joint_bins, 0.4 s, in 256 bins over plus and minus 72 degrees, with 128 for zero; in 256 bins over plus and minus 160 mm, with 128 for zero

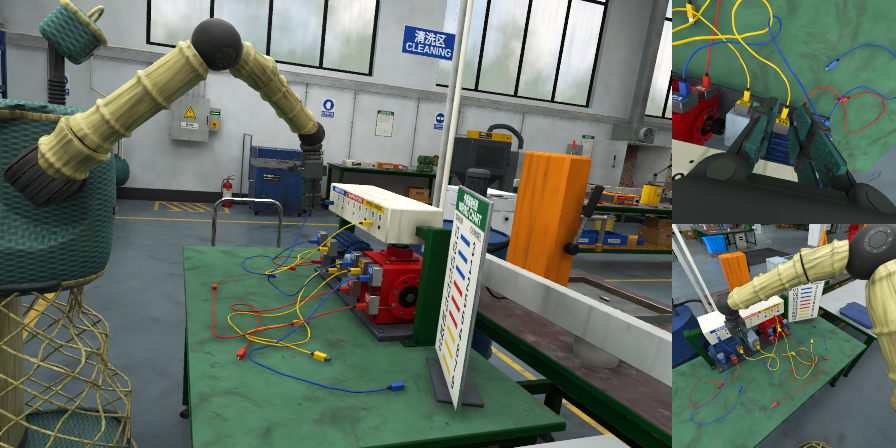R joints 135 13 42 91 -45 -60 47, 798 -5 296, 9 1 -100, -3 100 0, 24. Torso joints 580. Base. Camera 390 -1522 533, 31 93 -18, 95 -29 10

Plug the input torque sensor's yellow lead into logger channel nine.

133 143 118 148 118 139 127 55 128 128 128 128
